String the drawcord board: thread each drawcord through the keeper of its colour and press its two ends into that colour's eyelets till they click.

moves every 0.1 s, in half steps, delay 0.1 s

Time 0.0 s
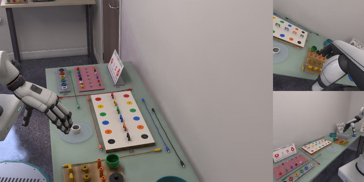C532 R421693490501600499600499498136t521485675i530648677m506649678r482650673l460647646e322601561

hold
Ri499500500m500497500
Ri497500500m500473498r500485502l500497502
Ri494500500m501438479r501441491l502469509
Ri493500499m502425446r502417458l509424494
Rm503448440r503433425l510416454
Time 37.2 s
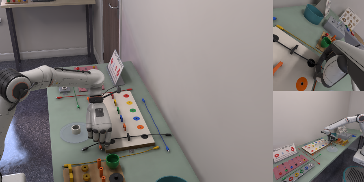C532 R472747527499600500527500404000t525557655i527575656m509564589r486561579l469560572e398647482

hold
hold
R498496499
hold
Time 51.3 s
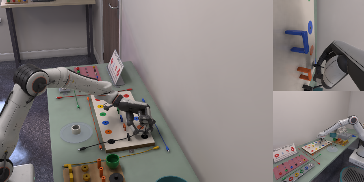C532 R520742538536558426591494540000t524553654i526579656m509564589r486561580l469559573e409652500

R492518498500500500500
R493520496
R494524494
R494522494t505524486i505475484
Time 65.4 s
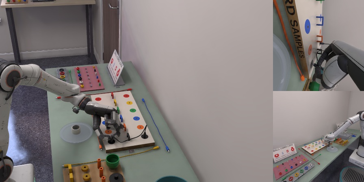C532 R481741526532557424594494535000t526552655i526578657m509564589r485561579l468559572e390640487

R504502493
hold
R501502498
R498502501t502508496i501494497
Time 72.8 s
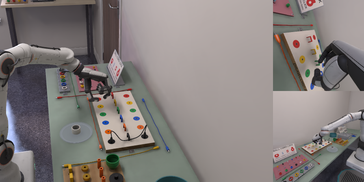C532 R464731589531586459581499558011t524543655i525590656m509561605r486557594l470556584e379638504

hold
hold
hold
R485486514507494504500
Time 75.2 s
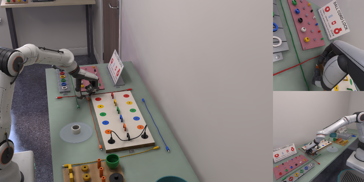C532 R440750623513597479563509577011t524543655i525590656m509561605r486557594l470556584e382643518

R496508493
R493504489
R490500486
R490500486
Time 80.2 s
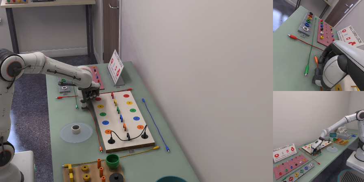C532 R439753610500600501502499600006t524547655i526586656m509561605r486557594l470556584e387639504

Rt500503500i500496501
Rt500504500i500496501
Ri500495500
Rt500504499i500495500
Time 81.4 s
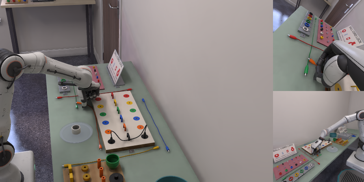C532 R439752610500600501502499600000t524556656i527575657m509561605r486557594l470556584e387639504

Rt501509495i501491495m500500495r500500496l501501496
R497500497t501510495i501490495r500500496
R499494498m500500495r500500496l501501496
R499486498m500500496r500500496l501501497
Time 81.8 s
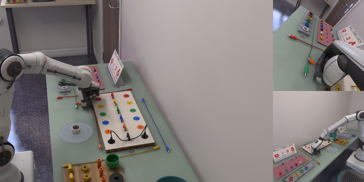C532 R439752610500600501502499600000t524556655i526575657m509562601r486557590l470556581e387639504

R499468496500502500500m500500496r500501496l501501497
R499452491500506500500m500500496r500501496l500501497
R499436483500512500500m500500496r500501496l500501497
R499424475500518500500m500500496r499501496l500501497
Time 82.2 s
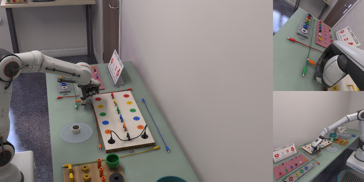C532 R439745608500600501505499600000t524556655i526574657m509562594r486558584l470558576e383637499

R499414470500522500500m500501496r499501496l500501497
R497410468500524500500r500501497
R498414466498526499500m500502498r500502498
R498414464498530499500
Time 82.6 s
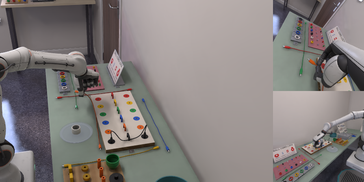C532 R438729603500600502520498598000t524556655i526574657m509563590r486559580l469559573e376635490

R500416460498534499500r499502499
R499418456498536499500
R500424452498540501500
R501426448498546501500
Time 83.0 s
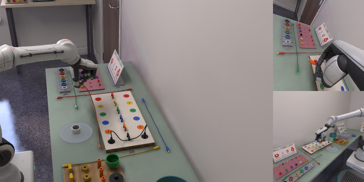C532 R438711594500600502544498590000t524556655i526574657m509564589r485561579l469559572e367634479

R502430446498550499500
R503434442496554499500
R504440439496556501500
R505446437496558499500
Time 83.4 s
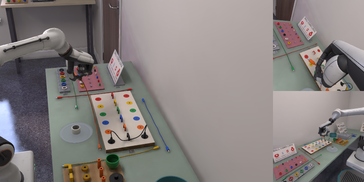C532 R438694581500600502577499563000t524556655i526574657m509564589r485561579l469559572e360636467

R505454435496560499500
R508464433496560501500
R512478435496560501500
R514490433496560501500
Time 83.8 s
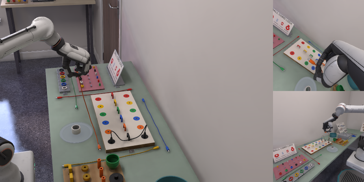C532 R440685567500600502597499522000t524556655i526574657m509564589r485561579l469559572e359636463

R516504434496560501500
R519514432496562501500
R522526434496560501500
R526538430496560501500
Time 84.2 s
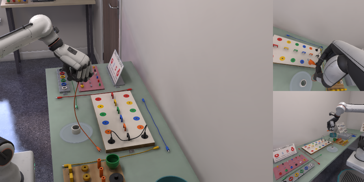C532 R443686552500600503597500477000t524556655i526574657m509564589r485561579l469559572e359636465

R528546429495560503500
R527548433495558503500
R528550437496556501500
R529554446496554501500
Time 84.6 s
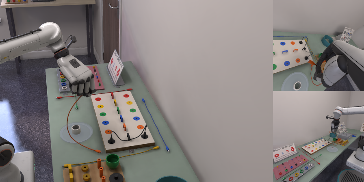C532 R449696538500600502578502437000t524556655i526574657m509564589r485561579l469559572e360635470

R531558459496548501500
R531562474496542501500
R532564491498536501500
R534566504498528499500
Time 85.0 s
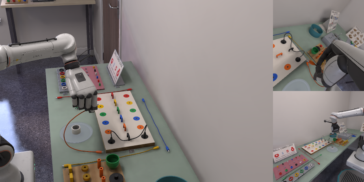C532 R455707530500600501554501416000t524556655i526574657m509564589r485561579l469559572e365634477

R536570519498522499500
R536570532500516500500
R536572538500514500500
R536572540501512498500
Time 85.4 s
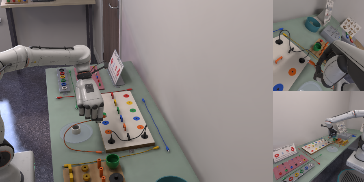C532 R463722535499600500538501407000t524556655i526574657m509564589r485561579l469559572e377635490

R536568538501510498500
R536560534502506499500
R536552526502506499500
R531544520502504499500
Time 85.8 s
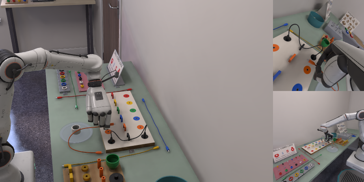C532 R472739544500600500529500404000t524556655i526574657m509564589r485561579l469559572e392641505

R527532515502502499500
R520522508502502499500
R510510503
hold
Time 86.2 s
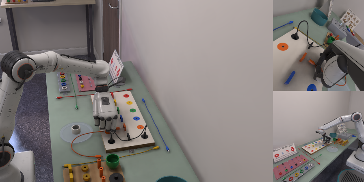C532 R478746547500600500527500404000t524556655i526574657m509564589r485561579l469559572e397643509

hold
hold
hold
R499496498
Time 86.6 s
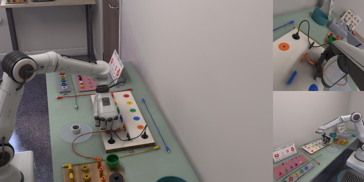C532 R478746547500600501527501404000t524556655i526574657m509564589r485561579l469559572e397643509

hold
R498496499
hold
R499498498
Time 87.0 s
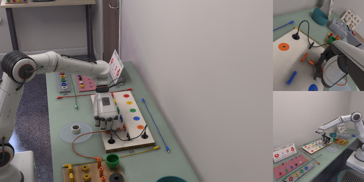C532 R478746547500600501527501404000t524556655i526574657m509564589r485561579l469559572e396643509

hold
hold
hold
hold
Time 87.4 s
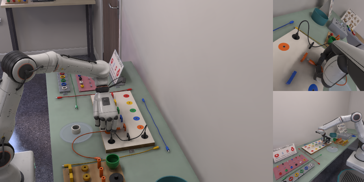C532 R478746547500600501527501404000t524556655i526574657m509564589r485561579l469559572e396643509

R504498499
R510500503
R517500505
R524500505
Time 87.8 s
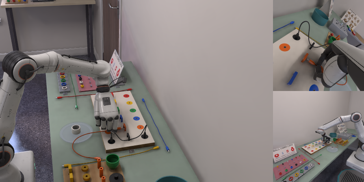C532 R479746548500600501527501404000t524556655i526574657m509564589r485561579l469559572e398644510

R524500505
R522500505
R522500503
R522500503
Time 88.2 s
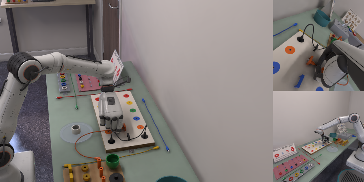C532 R484747549500600500527501404000t524556655i526574657m509564589r485561579l469559572e401646512

R518500501
R516498503
R512498502
R508500500
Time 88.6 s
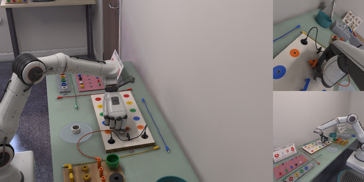C532 R489747550500600501527501404000t524556655i526574657m509564589r485561579l469559572e404648514

hold
hold
R499496498
hold
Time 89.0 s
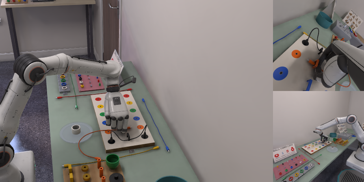C532 R490747551500600501527501404000t524556655i526574657m509564589r485561579l469559572e404649514

hold
hold
hold
hold
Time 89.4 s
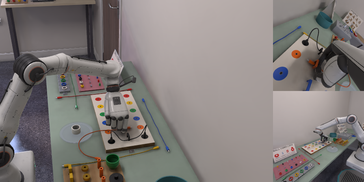C532 R490747551500600501527501404000t524556655i526574657m509564589r485561579l469559572e404649514

Rt501508495i501493495m500499501r500500501l500500501
Rt501501498i500501498m500501505r500497504l502497503
Rt500492499i499510499m500496510r500499507l502496507
Rt500489500i498513500m499498513r500498508l501498506
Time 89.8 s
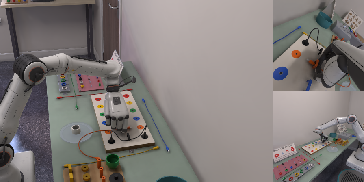C532 R490747551500600501527501404000t524556654i526576656m509564593r486559582l470557575e404649514

Rt500489501i499511501l500499504
Rt500495500m500502505r500500503l500500502
Rt500499500i500501500m500500503r500500503l500500502
Rm500500502r500500503l501500502
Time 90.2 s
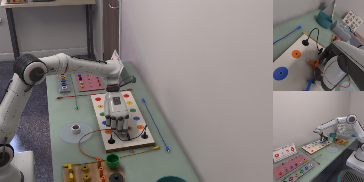C532 R490747551500600501527501404009t524545655i525589657m509562604r486558589l469555580e404649514

R499494498m500500501r500500503l501500503
R499484498r500499502
R498474499r500499502l500500502
R500466500499500502500
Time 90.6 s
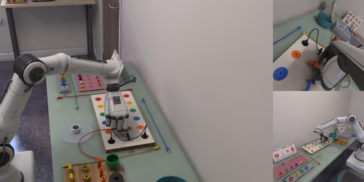C532 R490745551500600501527501404009t524545655i525589657m509562606r486557593l470555584e404648514

R512468508498500508500
R528478517496500513500
R535492521495500517500
R534500519497500516500
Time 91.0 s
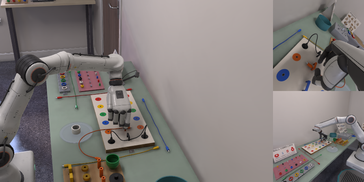C532 R493739553495600499527500404009t524545655i525589657m509562606r486557594l469555585e407651516

R524502511499500510500
hold
R501498498500500500500
hold
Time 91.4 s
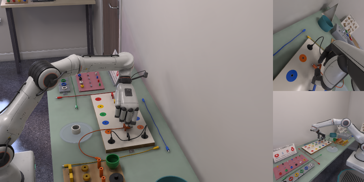C532 R497739556486599497527501404009t524545655i525589657m509562606r486557594l469555585e415658521

hold
R498510493
R500520487
R500528487
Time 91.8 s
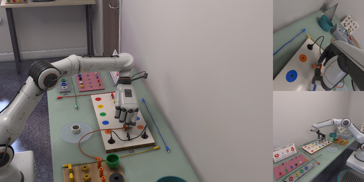C532 R497742555487599497527501404009t524545655i525589657m509562606r486557594l469555585e415658521

R499528491
R495522494
R497514497
R497508497
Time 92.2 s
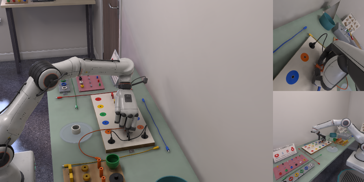C532 R497747554487599497526501404009t525545655i525589657m509562606r486557594l469555585e415658521

hold
hold
Rt499505500i500496501
hold
Ri500496501
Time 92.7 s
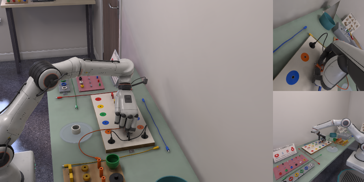C532 R497747553487599497526500404004t525549655i525586656m509562606r486557594l469555585e415658521

Rt499503500i500495500
Rt500502500
Rt500503500i500496500
Rt500503500i500496501
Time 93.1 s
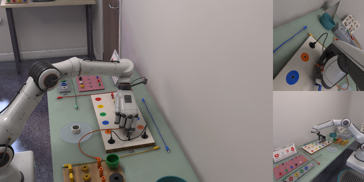C532 R497747553487599497527500404000t524551655i526582656m509562606r486557594l469555585e415658521

Rt500501499i500499500m500500499
Rt501504497i501496498m500500496r500501496l501501497
Rt502508495i502492495m500499495r500500496l501501496
R502500501m500500495r500500496
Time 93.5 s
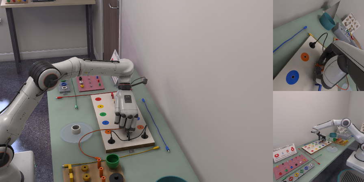C532 R497747553487599497527501404000t524553654i526580655m509562602r486558591l470556582e415658521

R511496504t501509496i501492496m500500495r500500496l501501496
R522494511500498500500i501492497m500500496r500500496
R535490521500492500500m500500496r500501496l501501497
R543490536500486500500m500500496r500501496l500501497
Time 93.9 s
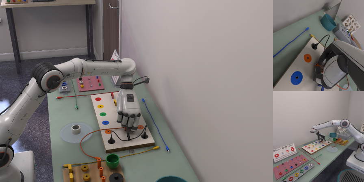C532 R502746557487599496529500404000t524553654i526580656m509562596r486558586l470557578e419663523

R549492551502478501500t501506498i501494498m500500496r500501496l500501497
R553496560502472499500t502507497i501493497m500500496r500501496l500501497
R552496562501472496500t502508496i501492496m500501497r499501497l500501497
R548498561504474495500t502509496m500502498r499501498
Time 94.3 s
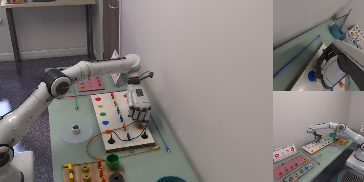C532 R512746567487599494544501410000t524553654i526579656m509562591r486559582l469559574e423672529

R549502557507474492500m500502498r499502498
R547506550508478488500t502510496i502491496
R545510545510482486500r500502499
R543514543513482485500
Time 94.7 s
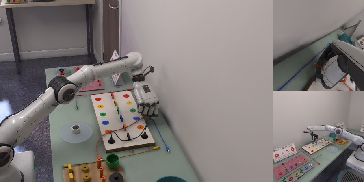C532 R524748580494600496560501420000t524553654i526579656m509564589r486561580l469559572e428685536

R542514540514484483500
R537512536513486485500
R529510528512490487500
R518504516509494490500
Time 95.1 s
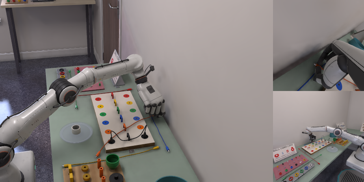C532 R533751588503600503568500427000t524553654i527579656m509564589r486561580l469559572e428687536

R506498506
Rt502508497i501492496
Rt502505498i500495497
Rt502504499i500496498
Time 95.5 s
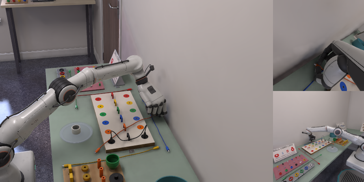C532 R534751590505600505569500428000t524553654i526579656m509564589r486561580l469559572e428686536

hold
Rt501504498
hold
hold
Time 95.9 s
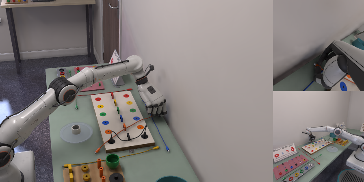C532 R534751590505600506569500428000t524553655i526579656m509564589r486561580l469559572e428685536

hold
hold
Rt500502499i500498499
Rt500500501i500499500
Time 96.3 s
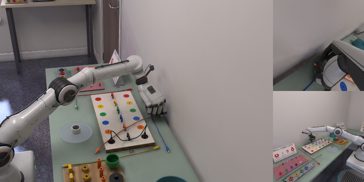C532 R534751590505600506569500428000t524552655i526579656m509564589r486561580l469559572e428685536

Rt500499500i500501500
Rt500498500i500502500
Ri500503500
Rt500495500i499506500m500499504r500499502l500499502
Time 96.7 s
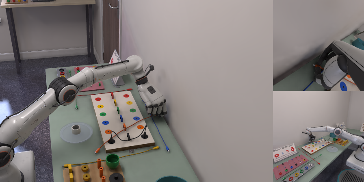C532 R534751590505600506569500428001t524551655i526582657m509564589r486561580l469559572e428685536

Rt500493500i499508500m500498509r500500505l500499505
Rm500497511r500498505l500498504
Rm500499510r500497509l501498507
Rm500500507l501498506
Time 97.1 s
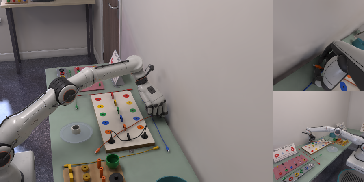C532 R534751590505600506569500428010t524544655i525589657m509561601r486558587l469557578e428685536

Rm500500503r500501505l500501504
Rm499501502r500500503l501500502
R499498498503500497500l501500502
R497498495507500492500r500499502
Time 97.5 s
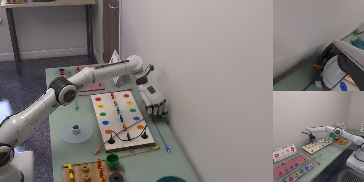C532 R534751590506600506569500428011t524543655i525590657m509562605r486558593l470556583e427684536

R494498492512500487500l500499501
R490502491515500484500
R490504491515500484500
R492504493515500486500
